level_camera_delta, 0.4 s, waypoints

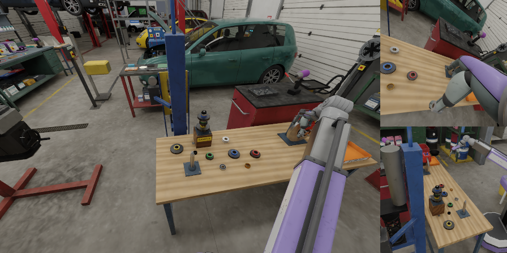R 555 479 569, -4 100 -1, 28 2 96, 56, tips 15 -4 122, 15 99 120, 7 36 87, -9 31 78, -19 32 71. Camera 861, 0 63 78, 100 0 0

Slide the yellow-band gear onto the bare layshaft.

R405545525500522505497t500504500i501500500m500500499r500500499l501500500
